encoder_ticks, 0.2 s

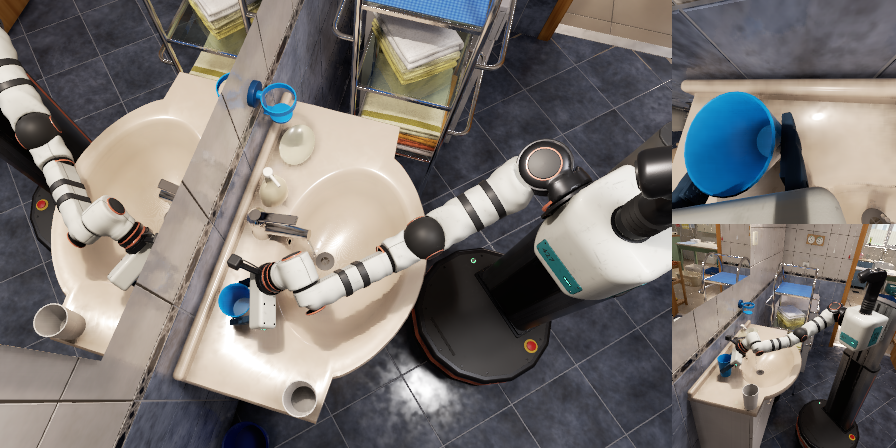R joints 60 3 31 -21 -50 -149, 706 -311 916, 65 -31 -70, -44 -90 0, 68. Torso joints 753. Camera 621 2 1984, -17 -30 -94, -88 48 0
2731,2081,2403,1814,1480,357,68,753

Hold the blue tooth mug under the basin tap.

2734,2081,2424,1822,1457,345,58,753
